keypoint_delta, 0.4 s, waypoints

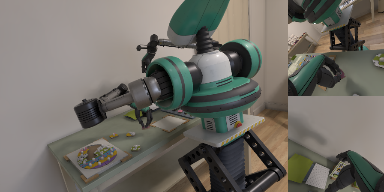R -11 232 1335, 0 100 0, -51 0 86, 96, tips 15 -12 123, 21 106 124, 4 106 125, -13 107 122, -28 104 102. L -71 448 988, -1 100 -1, -98 -1 19, 5, tips 15 -36 124, 24 -57 125, 6 -56 125, -10 -41 61, -22 -40 55. Base. Camera 1354, -5 28 96, 99 17 0

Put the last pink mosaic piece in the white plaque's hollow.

R500500499500499500499499500 L439485482508501487493501516t500497499i500502499m500502499r500500500l500500500 B500500500
